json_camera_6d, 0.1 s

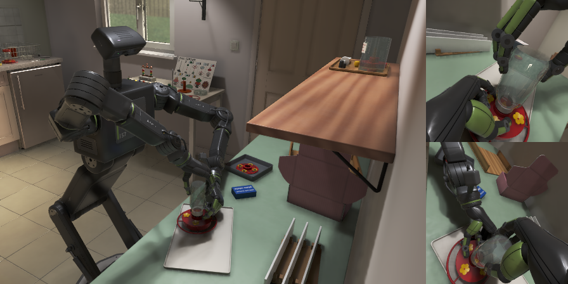R -53 166 1139, -4 92 39, 93 -10 34, 47, tips 15 17 124, 22 79 125, 4 79 126, -13 71 121, -28 73 109. L -49 256 1188, -61 74 -28, -67 -29 68, 26, tips 22 -19 123, 19 -78 125, 6 -43 73, -10 -41 65, -21 -39 59. Base. Camera 741, 4 -92 -39
{"right": {"position": [-0.053, 0.166, 1.139], "rotation": [-0.352, -0.380, 0.855, 0.935, -0.103, 0.340], "gripper": 0.047, "thumb": [0.015, 0.017, 0.124], "index": [0.022, 0.079, 0.125], "middle": [0.004, 0.079, 0.126], "ring": [-0.013, 0.071, 0.121], "little": [-0.028, 0.073, 0.109]}, "left": {"position": [-0.049, 0.256, 1.188], "rotation": [-0.423, -0.601, -0.678, -0.673, -0.293, 0.679], "gripper": 0.026, "thumb": [0.022, -0.019, 0.123], "index": [0.019, -0.078, 0.125], "middle": [0.006, -0.043, 0.073], "ring": [-0.010, -0.041, 0.065], "little": [-0.021, -0.039, 0.059]}, "base": [0.000, 0.000, 0.000]}

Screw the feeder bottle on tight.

{"right": {"position": [-0.052, 0.167, 1.138], "rotation": [-0.270, -0.388, 0.881, 0.962, -0.069, 0.264], "gripper": 0.033, "thumb": [0.019, 0.058, 0.110], "index": [0.020, 0.054, 0.120], "middle": [0.005, 0.064, 0.122], "ring": [-0.013, 0.071, 0.121], "little": [-0.028, 0.073, 0.109]}, "left": {"position": [-0.051, 0.269, 1.196], "rotation": [-0.419, -0.577, -0.701, -0.674, -0.319, 0.666], "gripper": 0.034, "thumb": [0.015, -0.014, 0.124], "index": [0.015, -0.081, 0.125], "middle": [0.006, -0.043, 0.072], "ring": [-0.010, -0.041, 0.064], "little": [-0.021, -0.039, 0.059]}, "base": [0.000, 0.000, 0.000]}
